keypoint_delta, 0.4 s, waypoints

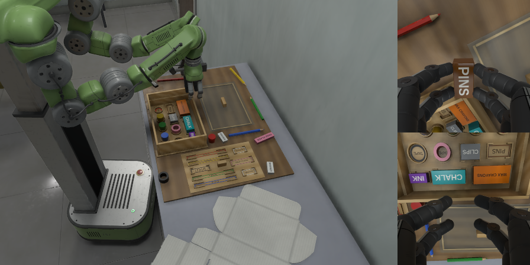R -24 790 927, -1 100 2, -24 -2 97, 28, tips 18 -22 147, 18 22 147, -18 22 147, -18 -22 147. L -34 846 1127, 2 100 0, 96 -2 -28, 22, tips 19 18 146, 18 -20 146, -18 -19 146, -18 20 146. Base. Camera 964, 0 74 67, 100 0 0

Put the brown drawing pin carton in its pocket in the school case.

R572511387501503509499497518t500500500i500500500m500500500r500500500 L482486372491499513517499488t500491497i500513496m500513495r500487496 B500500500
